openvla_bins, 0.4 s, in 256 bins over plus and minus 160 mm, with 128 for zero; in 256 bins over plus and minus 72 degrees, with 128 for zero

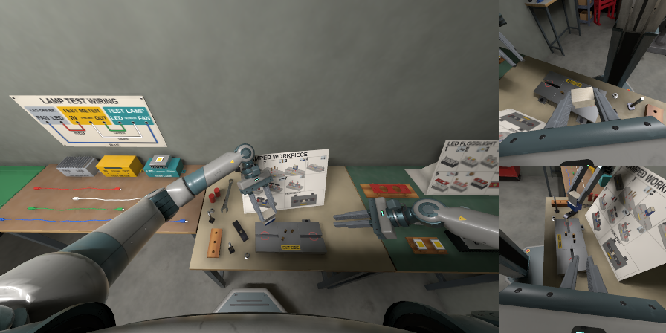R 343 213 649, -67 31 67, 31 -71 63, 19. L 72 189 664, 37 92 13, -85 39 -35, 50. Base. Head 0 48. Camera 792, 0 -67 -75

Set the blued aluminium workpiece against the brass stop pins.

128 128 128 128 128 128 39 177 157 132 128 147 149 81 128 128 128 128 128
